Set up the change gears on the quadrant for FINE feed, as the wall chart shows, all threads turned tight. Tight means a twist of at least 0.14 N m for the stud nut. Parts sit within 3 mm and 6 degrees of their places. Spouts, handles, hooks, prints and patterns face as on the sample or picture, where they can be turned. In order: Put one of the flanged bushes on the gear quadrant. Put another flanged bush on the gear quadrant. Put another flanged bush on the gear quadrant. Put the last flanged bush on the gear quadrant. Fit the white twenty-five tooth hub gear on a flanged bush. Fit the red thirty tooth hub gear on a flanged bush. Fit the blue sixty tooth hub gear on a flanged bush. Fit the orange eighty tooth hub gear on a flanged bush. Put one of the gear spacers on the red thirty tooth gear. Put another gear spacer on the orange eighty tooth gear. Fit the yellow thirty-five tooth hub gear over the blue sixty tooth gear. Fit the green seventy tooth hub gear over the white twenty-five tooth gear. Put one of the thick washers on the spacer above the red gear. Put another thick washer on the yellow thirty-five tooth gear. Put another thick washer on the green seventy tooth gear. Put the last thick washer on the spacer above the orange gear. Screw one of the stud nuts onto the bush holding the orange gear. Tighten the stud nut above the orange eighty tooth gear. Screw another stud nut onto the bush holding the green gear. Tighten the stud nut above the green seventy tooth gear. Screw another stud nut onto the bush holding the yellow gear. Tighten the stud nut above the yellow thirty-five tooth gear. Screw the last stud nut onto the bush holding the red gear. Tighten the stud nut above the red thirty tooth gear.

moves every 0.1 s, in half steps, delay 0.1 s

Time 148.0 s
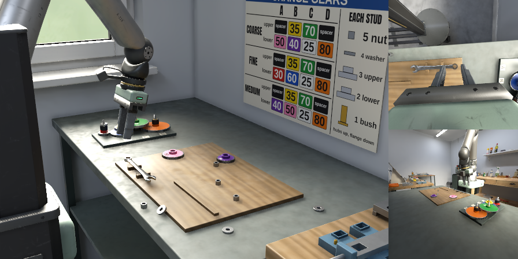C518 R455601544481597488450501586037e427480499

R541500402505500491500
R540500405503502492500
R540500405503502492500
R542502404504500490500
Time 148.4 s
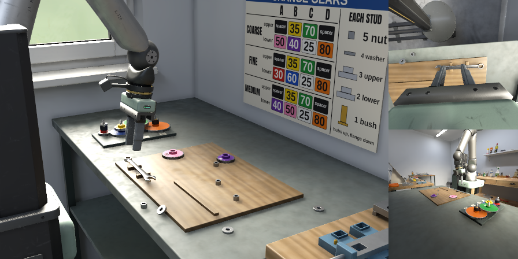C518 R464601522487599492451500587037e426475488

R542502404504500490500
R540504405505502491500
R540508405505502491500
R541512407505500491500
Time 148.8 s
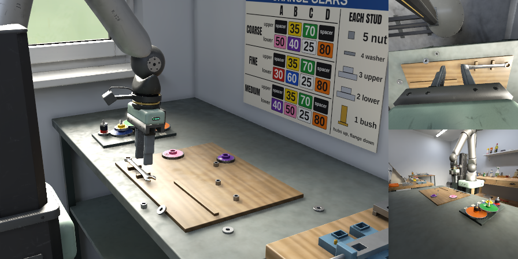C518 R473602500494600497451500587037e426472478

R538522412503500492500
R533534420503502492500
R526536443
R513534469500500496500e536510498
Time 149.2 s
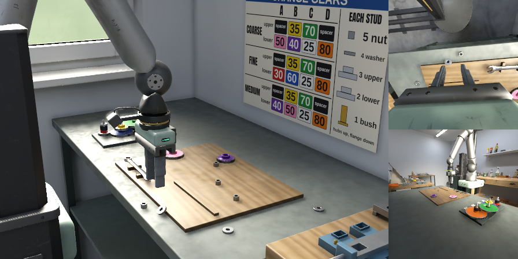C518 R480608483499600500452500588037e433473476

R506524489
hold
hold
hold
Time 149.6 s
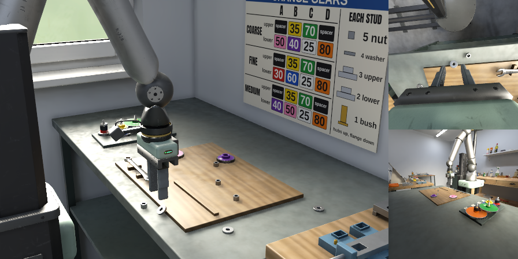C518 R481611482500600499452501588037e436474476

hold
R500514500502500499500
R498526501504500498500
R498534501
R500536500
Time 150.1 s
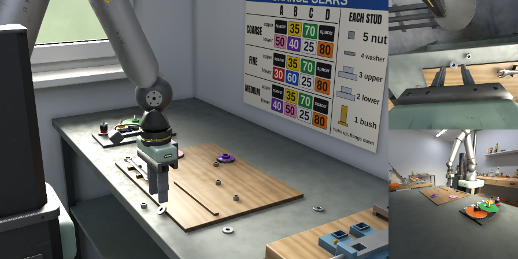C518 R481615482501600501452500588037e440476476

R503532501
R501522502
R500512500
R500506500
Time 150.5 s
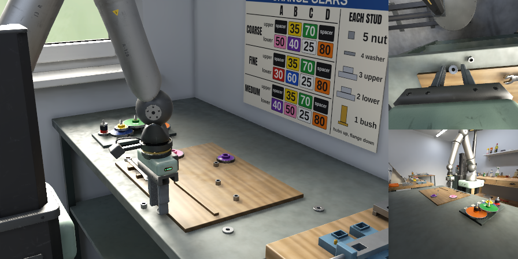C518 R481621482501600501452500588037e446479478

hold
R500502500
R500502500500500500463
R500500500
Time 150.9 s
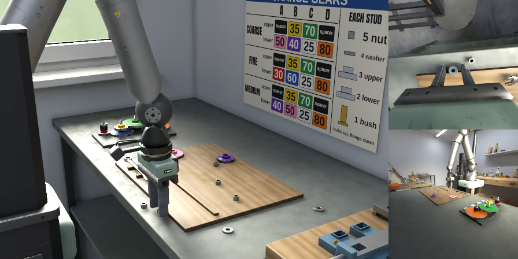C518 R481622482501600501452500588035e446479478

hold
hold
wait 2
R500496500
R500484500
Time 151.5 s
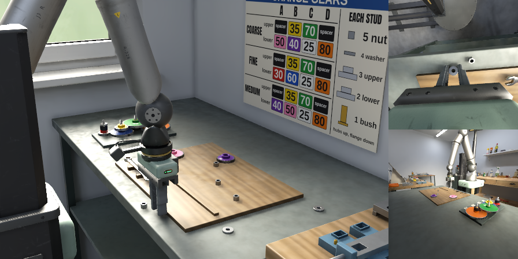C518 R481622482501600501452500588021e446479478

R499466503
R495446513
R491432530497500503500
R481440558495500509500
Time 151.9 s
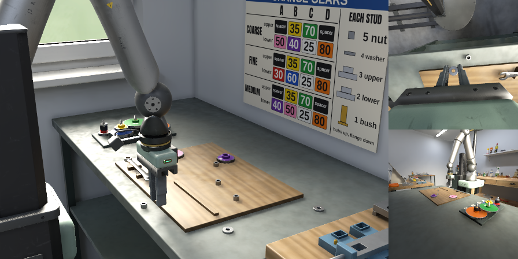C518 R480612484501600501452500588021e434474476

R474456583494500511500
R471472595494500511500
R468484598495502513500
R467494601493502514500
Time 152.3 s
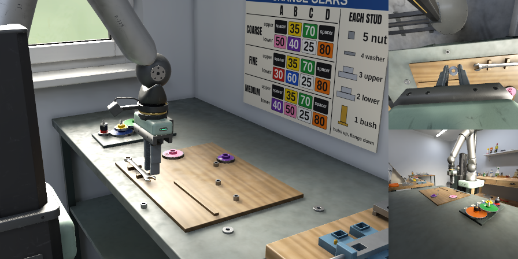C518 R474603503493600496452500588021e429474483

R467500601493500514500
R468500603493500514500
R467500601495502513500
R467500601495502513500
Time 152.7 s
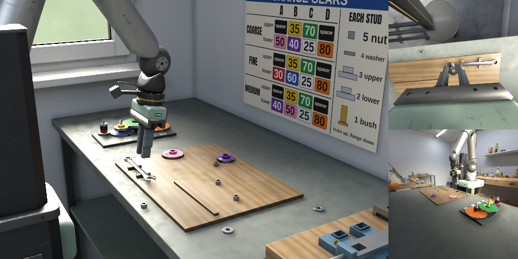C518 R467603525482598490453500588021e431479495

R467500601493502514500
R469500600493500514500e517536556
R467500601495500513500
R469498600495502513500
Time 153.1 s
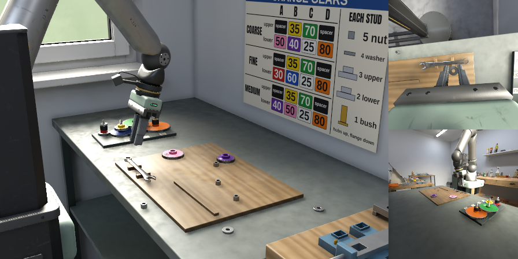C518 R460603548472595485453501588021e434486508

R467498601493502514500
R467500601494500516500
R469500600495500513500
R469498600495502513500
